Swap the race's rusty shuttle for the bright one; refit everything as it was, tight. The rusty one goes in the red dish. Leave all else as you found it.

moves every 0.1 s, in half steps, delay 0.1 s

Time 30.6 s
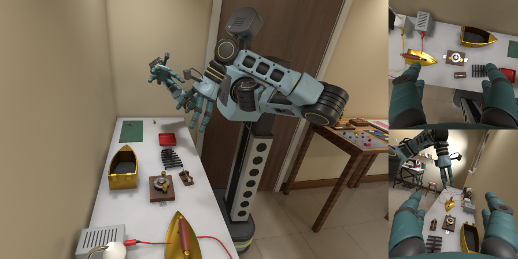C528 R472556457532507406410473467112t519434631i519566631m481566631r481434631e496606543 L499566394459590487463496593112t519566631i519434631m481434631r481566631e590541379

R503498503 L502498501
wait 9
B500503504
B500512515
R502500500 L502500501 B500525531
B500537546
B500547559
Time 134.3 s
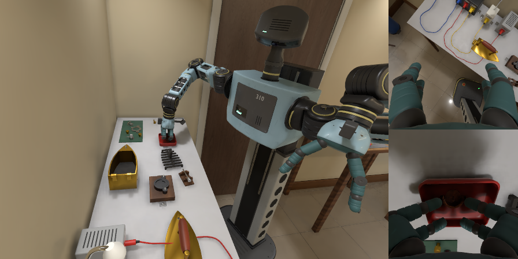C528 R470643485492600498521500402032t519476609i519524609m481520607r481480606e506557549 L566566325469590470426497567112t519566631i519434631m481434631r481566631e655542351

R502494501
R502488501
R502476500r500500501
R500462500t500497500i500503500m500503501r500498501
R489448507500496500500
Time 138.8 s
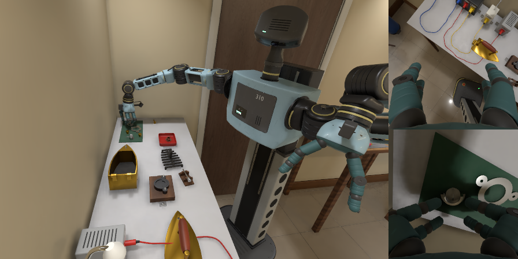C528 R409642519494600495560500420034t519475609i519525609m481525610r481475609e485564532 L566566325469590470426497567112t519566631i519434631m481434631r481566631e655542351

hold
Rt500506500i500494500m500495500r500506500
Rt500512500i500488500m500488500r500512500
hold
Rt500501498i500497497m500497497r500503497
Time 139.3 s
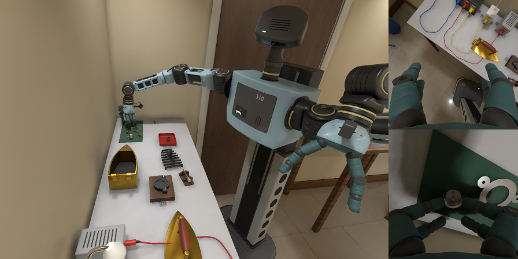C528 R409643519494600495560500420023t519481610i519520610m481519610r481482610e484564532 L566566325469590470426497567112t519566631i519434631m481434631r481566631e655542351

Rt500501496i500497495m500501497r500500497
Rt500507496i500491495m500496497r500505497
Rt500508497m500494498
R502498501i500490496m500494498r500506498
Rt500508496i500489494
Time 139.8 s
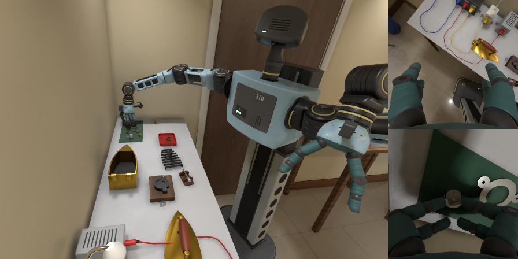C528 R409643519494600495560500420022t519481610i519520610m481512606r481489606e484564532 L566566325469590470426497567112t519566631i519434631m481434631r481566631e655542351

Rt500509496i500488494m500497499r500503499
Rt500509495i500487493m500498499r500502499
R502498500m500498499r500502499
R502492500t500510495i500486492m500498499r500502499
R502482500t500510494i500485491m500498499r500502499
R502472501i500484490m500498498r500502498
R504460499t500510493i500483489m500498498r500502498
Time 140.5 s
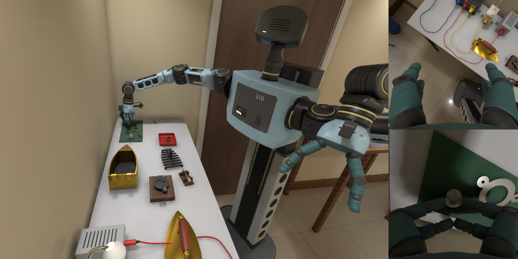C528 R409643519494600495561500420022t519482610i519521611m481508604r481493604e484564532 L566566325469590470426497567112t519566631i519434631m481434631r481566631e655542351

R505452495t500511493m500498498r500502498
R513442478500502500500i500482488m500498499r500503499
R524432453500504500500i500481487m500497498
R540434423500508500500t500512492r500503498
R555444395500510500500i500480486m500496498
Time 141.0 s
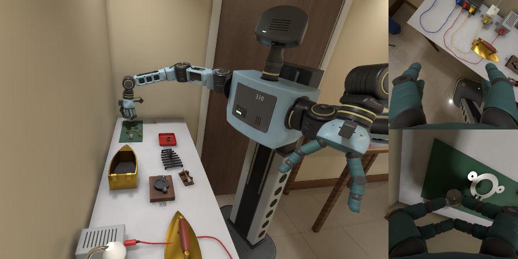C528 R410633517494600495560500420022t519482610i519521611m481507603r481494603e487561535 L566566325469590470426497567112t519566631i519434631m481434631r481566631e655542351

R567462375500512500500i500480485r500504497
R573478364500514500500t500513491i500479485m500496497
R576490361498514500500i500479484m500496497
R576496359498514499500t500514490i500478483m500495496r500505496
R578500359498514499500
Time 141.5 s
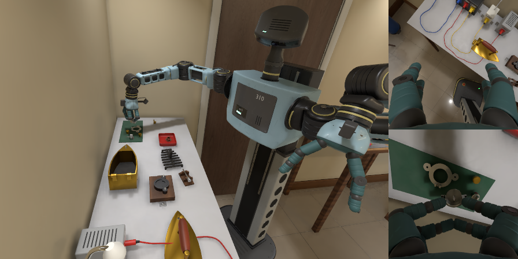C528 R422626493492600497553501415022t519482610i519521611m481507603r481495603e489560537 L566566325469590470426497567112t519566631i519434631m481434631r481566631e655542351

R577500357498514499500i500477482m500494496r500506496
R577500357500514498500e456502451
R577500357500514498500
R576500359500514498500
R576500359498514499500
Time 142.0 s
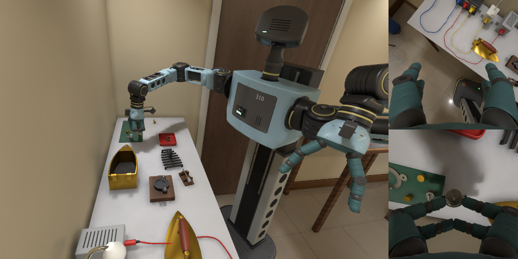C528 R436626465492600497544501410022t519482610i519521611m481506603r481495603e482561530 L566566325469590470426497567112t519566631i519434631m481434631r481566631e655542351

R576500361498512499500i500478483m500495496r500505496
R576498361498512500500
R576498361498512500500e457506393
R576500361498514500500 Le500500500
R576500359498514500500
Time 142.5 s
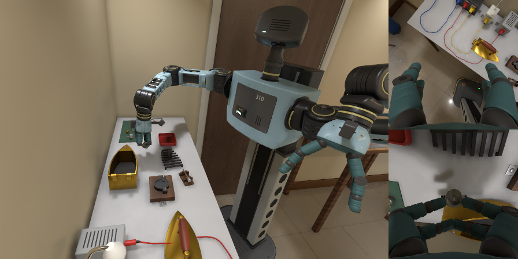C528 R451626436492600498536501407022t519482610i519521611m481506603r481495603e472563512 L566566325469590470426497567112t519566631i519434631m481434631r481566631e655542351

R576500361498514499500
R576502361498514499500
R573506366498514499500
R568512377498512500500
R556516399498510500500
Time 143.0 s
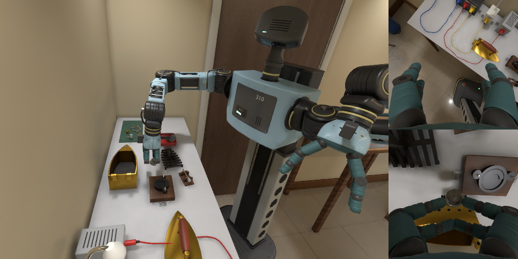C528 R465626408492600499526501404022t519482610i519521611m481506603r481495603e468564485 L566566325469590470426497567112t519566631i519434631m481434631r481566631e655542351

R542520426
R528524452498504500500
R516528474
R507528488
R501524498
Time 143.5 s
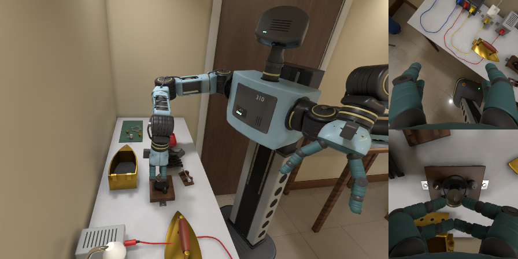C528 R473631393492600499522501402022t519482610i519521611m481506603r481495603e471568469 L566566325469590470426497567112t519566631i519434631m481434631r481566631e655542351

R500518502
R501512504
hold
R500502502
hold
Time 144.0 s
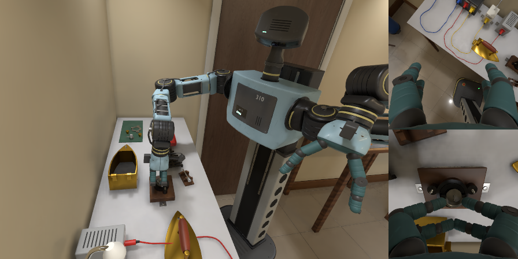C528 R474635392492600499522501402022t519482610i519521611m481506603r481495603e471570468 L566566325469590470426496567112t519566631i519434631m481434631r481566631e655542351

hold
hold
hold
R499498504
hold
Rt500513491i500478482
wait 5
R499500504
R497500507
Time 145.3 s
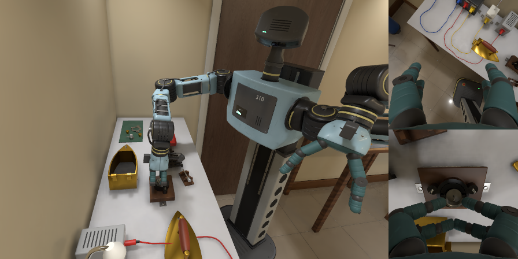C528 R473635392492600499522500402022t519482610i519520611m481506603r481495603e471570469 L566566325469590470426496567112t519566631i519434631m481434631r481566631e655542351

R497502507
R499504504
R501508504
R500510502
R500512502
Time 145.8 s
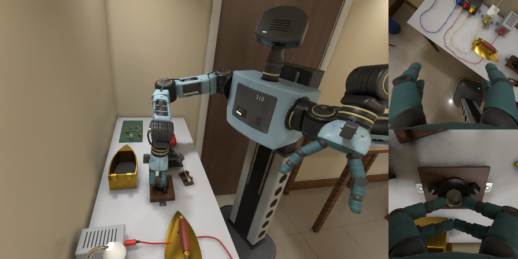C528 R473636393492600499522500402022t519482610i519520611m481506603r481495603e471570469 L566566325469590470426496567112t519566631i519434631m481434631r481566631e655542351

R500512502
hold
R501498504
hold
hold
